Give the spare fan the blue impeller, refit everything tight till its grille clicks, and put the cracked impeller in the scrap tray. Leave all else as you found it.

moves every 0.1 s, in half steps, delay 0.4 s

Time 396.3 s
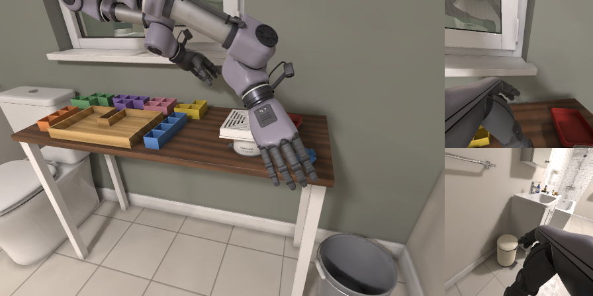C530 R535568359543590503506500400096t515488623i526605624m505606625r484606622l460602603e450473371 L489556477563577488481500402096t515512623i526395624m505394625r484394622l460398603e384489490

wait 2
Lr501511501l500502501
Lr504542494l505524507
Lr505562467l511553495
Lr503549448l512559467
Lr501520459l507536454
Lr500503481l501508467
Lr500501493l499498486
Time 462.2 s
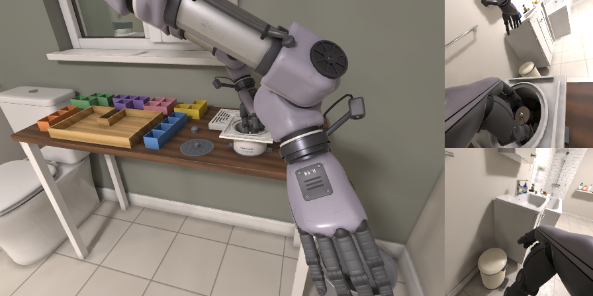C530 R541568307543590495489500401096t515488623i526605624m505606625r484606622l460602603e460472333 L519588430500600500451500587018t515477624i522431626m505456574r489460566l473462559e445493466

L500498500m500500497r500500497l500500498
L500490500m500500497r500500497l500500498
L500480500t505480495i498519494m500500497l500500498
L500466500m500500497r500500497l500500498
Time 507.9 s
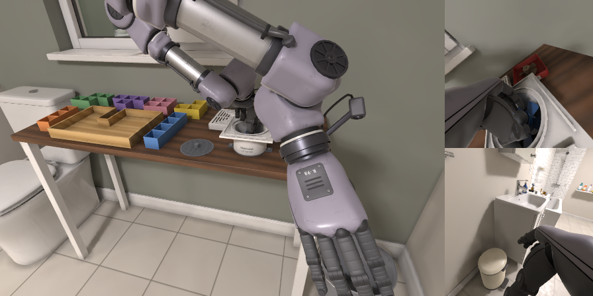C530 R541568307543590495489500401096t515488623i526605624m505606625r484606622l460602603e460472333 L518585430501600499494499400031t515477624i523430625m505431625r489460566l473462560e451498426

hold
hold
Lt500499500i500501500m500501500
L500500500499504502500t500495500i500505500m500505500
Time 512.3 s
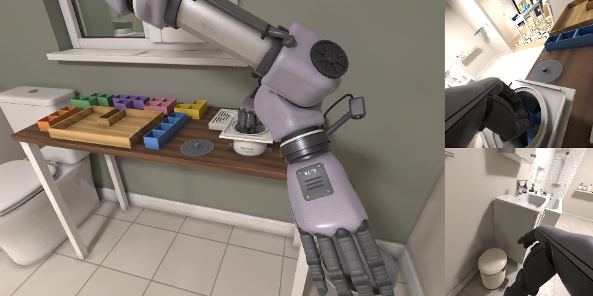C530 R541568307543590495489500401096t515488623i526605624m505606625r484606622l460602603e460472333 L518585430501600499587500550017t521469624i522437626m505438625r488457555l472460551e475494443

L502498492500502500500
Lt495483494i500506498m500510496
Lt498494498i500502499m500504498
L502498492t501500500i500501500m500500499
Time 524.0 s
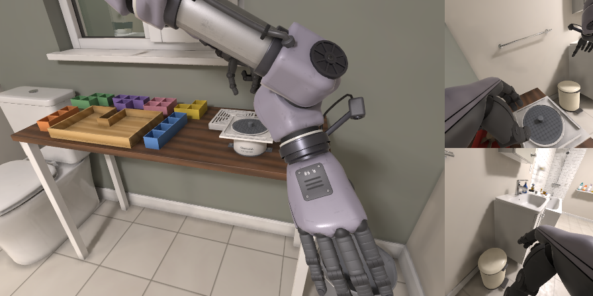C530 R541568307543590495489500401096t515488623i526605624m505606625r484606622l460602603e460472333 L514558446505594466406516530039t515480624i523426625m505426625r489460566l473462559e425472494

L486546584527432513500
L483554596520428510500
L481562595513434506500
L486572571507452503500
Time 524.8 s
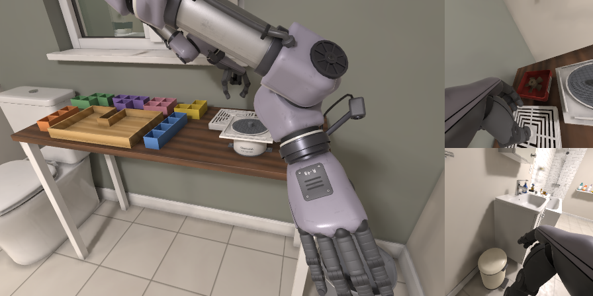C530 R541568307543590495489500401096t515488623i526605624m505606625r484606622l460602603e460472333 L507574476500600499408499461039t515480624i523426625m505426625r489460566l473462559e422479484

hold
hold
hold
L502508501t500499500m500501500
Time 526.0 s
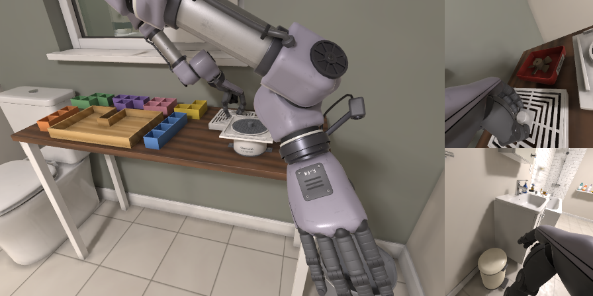C530 R541568307543590495489500401096t515488623i526605624m505606625r484606622l460602603e460472333 L507591479500600500411500454031t515477624i523430625m505431625r489460566l473462559e428486475

Lt500497500i500504500m500505500
Lt500501500m500500499
Li500504500m500499499
Li500504500
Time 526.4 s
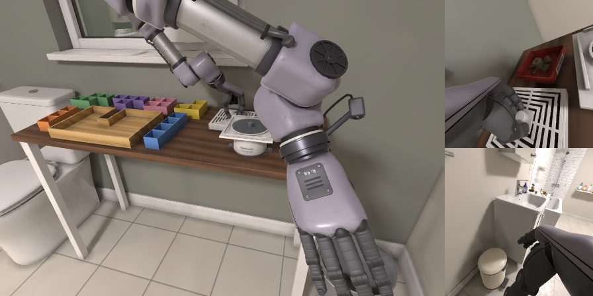C530 R541568307543590495489500401096t515488623i526605624m505606625r484606622l460602603e460472333 L507592479500600500411500454022t515473624i522435625m505438625r489460566l473462559e428487475

Li500504500
Lt501485496i500506498m500506498r500500499l500500499
Lt502473491i499510495m500511495r500500497l500500497
Lt502479494i499508497m500508497
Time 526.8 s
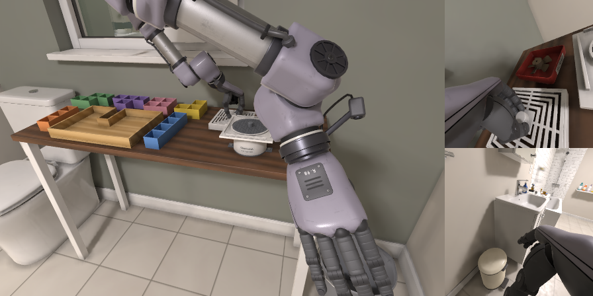C530 R541568307543590495489500401096t515488623i526605624m505606625r484606622l460602603e460472333 L507592479500600500411500454020t515474624i522439625m505438625r489460566l473462559e428487475

L500496500t503477493i499511496m500510496r500500497l500500498
L502476501t503473490i499514495m500512494r500500497l500500498
L501450503t503471489i499515494m500514494l500500498
L502418501t504470488i499517493m500516493r500500497l500500498
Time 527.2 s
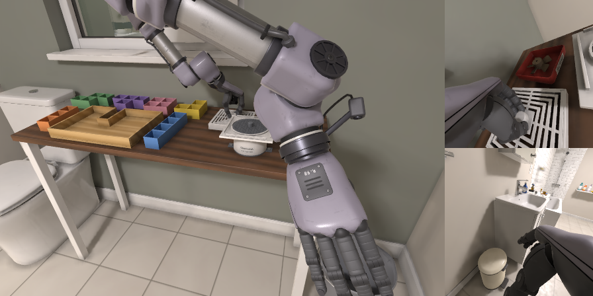C530 R541568307543590495489500401096t515488623i526605624m505606625r484606622l460602603e460472333 L507592479500600500411500454016t515471623i522440625m505440624r489460564l473462557e428487475

L502396492l500499498
L507394472t505466485i498519492m500518491r500499497l500499498
L512412448t505462482i498521491m500519490l500499498
L519444416t506459478i498523490m500521488r500499498
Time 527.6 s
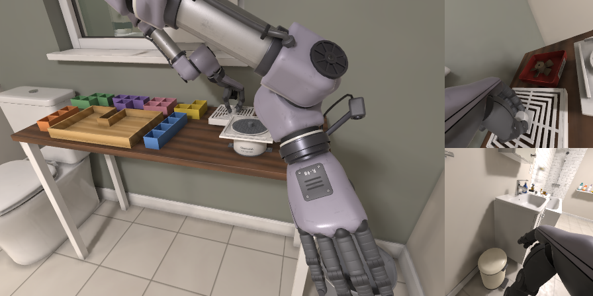C530 R541568307543590495489500401096t515488623i526605624m505606625r484606622l460602603e460472333 L507582479500600500411500454015t515470624i522440625m505440625r489460560l473462554e424482480

L524474390500498500500r500499499l500499499
L529502376t506459479r500499499
L530516374r500499499l500499499
L529524376
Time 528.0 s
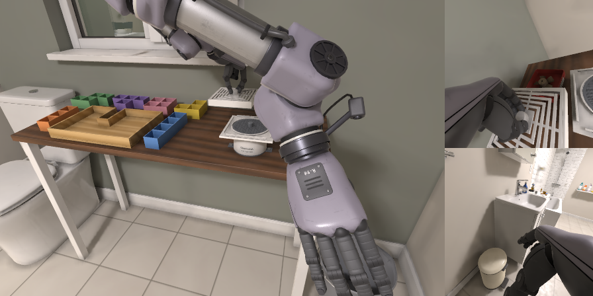C530 R541568307543590495489500401096t515488623i526605624m505606625r484606622l460602603e460472333 L509564469500600500411500454014t515469624i522440625m505440625r488459557l473461552e419479483

L526524386498498499500
L519518416
L513512440
L507506472
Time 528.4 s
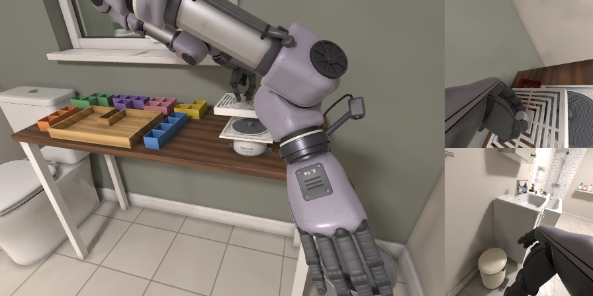C530 R541568307543590495489500401096t515488623i526605624m505606625r484606622l460602603e460472333 L515566443500600500412500453014t515469624i522440625m505440625r488457556l472460551e420492455

hold
hold
hold
L500506500503502499500
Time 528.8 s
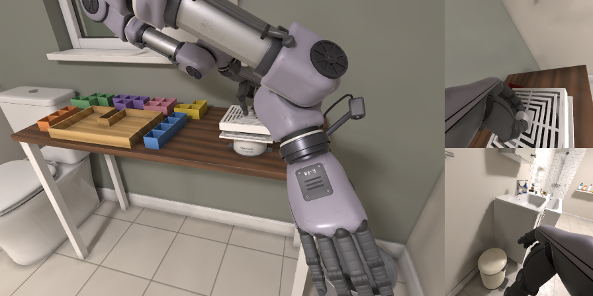C530 R541568307543590495489500401096t515488623i526605624m505606625r484606622l460602603e460472333 L518569429500600500412500452014t515469624i522440625m505440625r488457556l472460551e423495442

L499514497504504500500
L499516497503504499500
L500516500
L499516502
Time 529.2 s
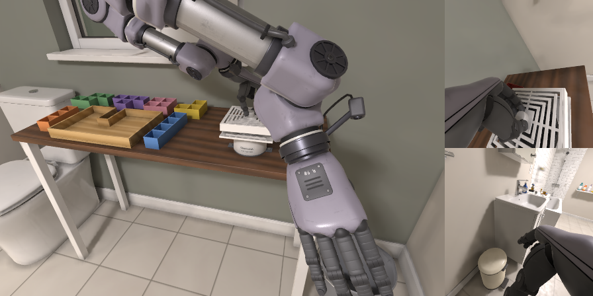C530 R541568307543590495489500401096t515488623i526605624m505606625r484606622l460602603e460472333 L518569429500600500412500452014t515469624i522440625m505440625r488457556l472460551e423495442

L500516500
L498520499
L498524499
hold
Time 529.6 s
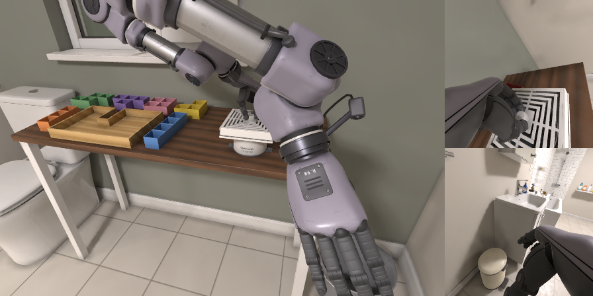C530 R541568307543590495489500401096t515488623i526605624m505606625r484606622l460602603e460472333 L518572429501600502411502454014t515469624i522440625m505440625r488457556l472460551e424495442

Lt506457478i498521491m500520490
L496512498
L496504498
L498498499
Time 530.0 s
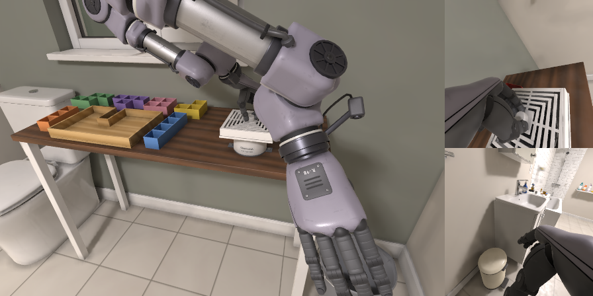C530 R541568307543590495489500401096t515488623i526605624m505606625r484606622l460602603e460472333 L519573429501600502411502454014t515471624i521442625m505441624r488457556l472460551e424495441

L498494499
L500494500
L500494500
Lt506459479i498523489m500522488
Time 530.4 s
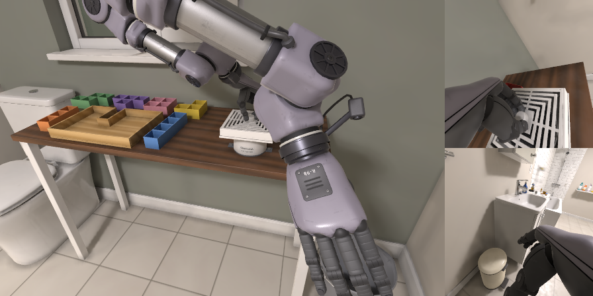C530 R541568307543590495489500401096t515488623i526605624m505606625r484606622l460602603e460473333 L518573429501600502411501454014t515469624i522440625m505440625r488457556l472460551e424496442

hold
Lt504468486i499518492m500517491
L500498500t501488497i500506498m500506498
L500500500t500501500i500499500m500499500
hold
Li500499500m500499500
Lt500500499m500499500
Lt500502500i500497500m500497500
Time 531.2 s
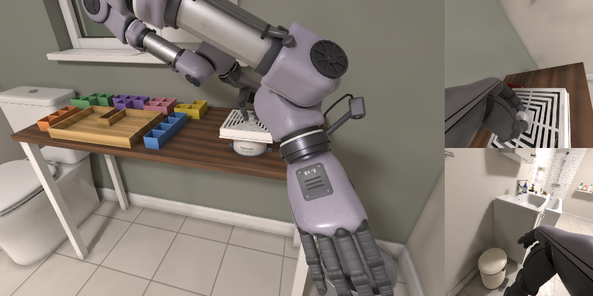C530 R541568307543590495489500401096t515488623i526605624m505606625r484606622l460602603e460472333 L518572429501600502411502454017t515471624i522439626m505439626r488457556l472460551e424495442

L500500500t500505500i501493500m500493500r500501503l500501502
L500496500t500507500i501490499m500491499r500502506l500501504
L497480501497500496500t500509500i501490499m500490499r500503507l500501505
L489462504492502489500t500509500i501490500m500490500r500501506l500501505
L476440508481504475500t500510500i501490500m500490500r500500504l500501504
L466426515472504466500t500510500i501490500m500490500l500501503
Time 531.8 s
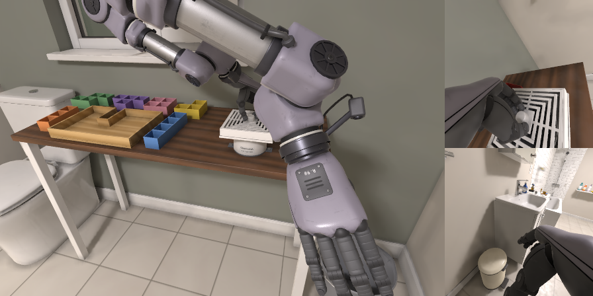C530 R541568307543590495489500401096t515488623i526605624m505606625r484606622l460602603e460472333 L518572429501600502411501454024t515474624i522435626m505434626r488458556l472460551e424495442

L458424518469504463500t500511500i501490500m500490500
L459426516468504465500m500493500r500500501
L462440510475504474500
L474460508485504486500
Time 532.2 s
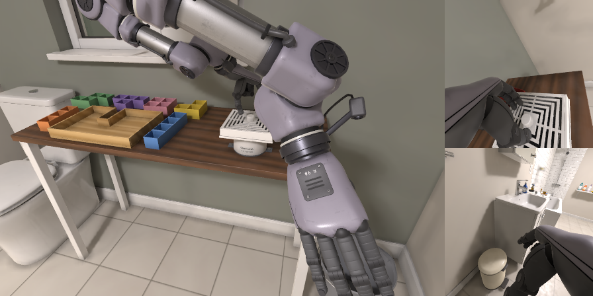C530 R541568307543590495489500401096t515488623i526605624m505606625r484606622l460602603e460472333 L515563430513599492411508455052t515487624i524419625m505419625r489460565l473462558e412490449

L488480501493502492500
L496492500
L500500500498500499500
L500500500
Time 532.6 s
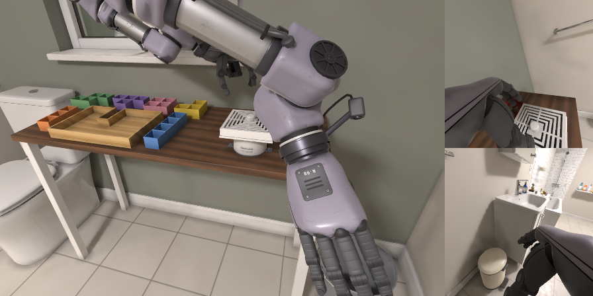C530 R541568307543590495489500401096t515488623i526605624m505606625r484606622l460602603e460472333 L508549432532591474413518455069t515496624i524411625m505411625r489460566l473462559e401480462

hold
hold
hold
hold
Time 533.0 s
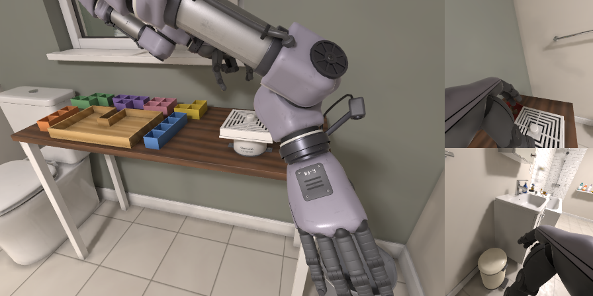C530 R541568307543590495489500401096t515488623i526605624m505606625r484606622l460602603e460472333 L507547432534590472413519455070t515496624i524411625m505411625r489460566l473462559e400479463

hold
hold
hold
hold
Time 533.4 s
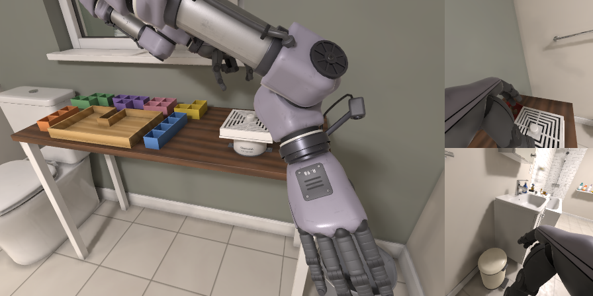C530 R541568307543590495489500401096t515488623i526605624m505606625r484606622l460602603e460472333 L507547432534590472413519455070t515496624i524411625m505411625r489460566l473462559e400479463

hold
hold
hold
hold
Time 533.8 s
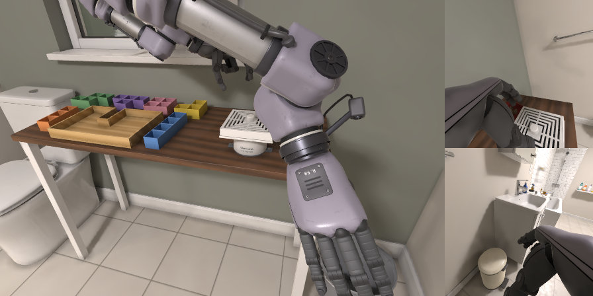C530 R541568307543590495489500401096t515488623i526605624m505606625r484606622l460602603e460472333 L507547432534590472413519455070t515496624i524411625m505411625r489460566l473462559e400479463

done
